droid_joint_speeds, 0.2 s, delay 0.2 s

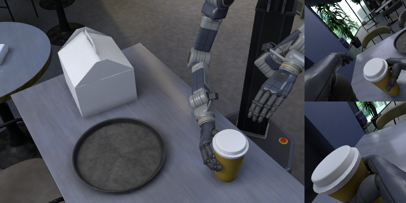R joints 35 17 -51 82 48 -23 41, 600 -37 98, 34 87 -35, 93 -37 0, 95, tips 15 -12 122, 21 101 125, 4 96 125, -13 93 121, -28 93 108. L joints -61 44 52 116 -14 -84 -30, 518 36 258, 36 -14 -92, -86 34 -39, 96, tips 15 21 118, 21 -115 119, 4 -115 120, -13 -116 116, -28 -111 97. Torso joints 540. Camera 1340 39 1044, -66 -30 -69, -36 93 -6

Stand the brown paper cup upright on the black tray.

[-0.01, 0.00, 0.01, 0.01, -0.01, -0.01, 0.02, 0.23, 0.001, 0.029, 0.006, 0.000, -0.025, -0.006, 0.000, -0.042, -0.006, 0.000, -0.010, 0.000, -0.001, -0.025, 0.008, 0.00, 0.00, 0.00, 0.00, 0.00, 0.00, 0.00, 0.00, 0.000, 0.000, 0.000, 0.000, 0.000, 0.000, 0.000, 0.000, 0.000, 0.000, 0.000, 0.000, 0.000, 0.000, 0.000, 0.000]
